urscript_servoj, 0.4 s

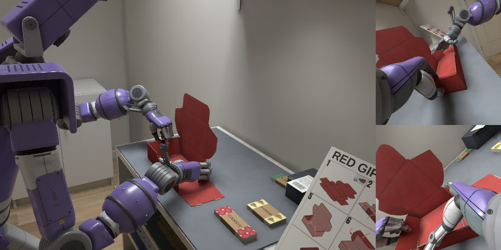R joints 26 22 -12 115 45 -40 67, 513 -67 880, 27 93 -26, 93 -33 -19, 96, tips 15 -36 106, 22 130 107, 4 130 108, -13 131 104. L joints 58 34 -25 97 81 -72 -46, 515 104 869, 8 -25 -96, -28 92 -27, 6, tips 16 -33 123, 16 -65 125, 7 -43 70, -10 -41 62. Torso joints 407. Base. Camera 40 -938 1411, 45 81 -37, 88 -48 2
servoj([0.4617, 0.3762, -0.2013, 2.0095, 0.7783, -0.6920, 1.1645]) # right
rq_move(0) # right
set_thumb([0.015, -0.036, 0.106]) # right
set_index([0.022, 0.130, 0.107]) # right
set_middle([0.004, 0.130, 0.108]) # right
set_ring([-0.013, 0.131, 0.104]) # right
servoj([1.0090, 0.5948, -0.4276, 1.6953, 1.4116, -1.2608, -0.8088]) # left
rq_move(240) # left
set_thumb([0.016, -0.033, 0.123]) # left
set_index([0.016, -0.065, 0.125]) # left
set_middle([0.007, -0.043, 0.070]) # left
set_ring([-0.010, -0.041, 0.062]) # left
set_torso([0.407])
set_base([0.000, 0.000, 0.0000])

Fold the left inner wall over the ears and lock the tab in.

servoj([0.4521, 0.3738, -0.2070, 1.9960, 0.7814, -0.6574, 1.1414]) # right
set_thumb([0.008, -0.033, 0.108]) # right
set_index([0.021, 0.130, 0.107]) # right
set_middle([0.004, 0.130, 0.109]) # right
set_ring([-0.013, 0.131, 0.105]) # right
servoj([0.9291, 0.5842, -0.3457, 1.6678, 1.5277, -1.2007, -0.9434]) # left
rq_move(255) # left
set_thumb([0.017, -0.043, 0.120]) # left
set_index([0.017, -0.052, 0.121]) # left
set_middle([0.007, -0.044, 0.067]) # left
set_ring([-0.010, -0.042, 0.059]) # left
set_base([0.000, 0.000, 0.0004])
